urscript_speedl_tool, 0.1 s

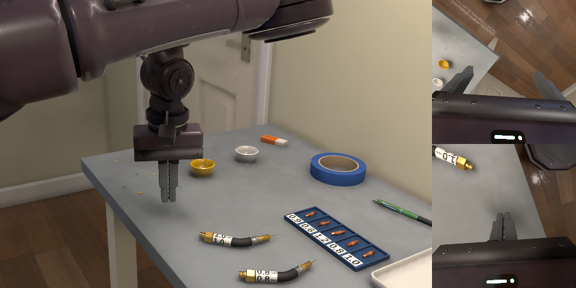R -70 411 776, 0 100 2, -99 0 -16, 2. L -323 159 958, 0 100 0, -91 0 42, 110. Camera 452, 1 38 93, 100 -3 0

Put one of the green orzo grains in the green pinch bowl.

speedl(in_tool([-0.084, -0.018, -0.040, 0.06, -0.15, -0.18]), a=5) # right
rq_move(254) # right
speedl(in_tool([0.000, 0.000, 0.000, 0.00, 0.00, 0.00]), a=5) # left
rq_move(0) # left
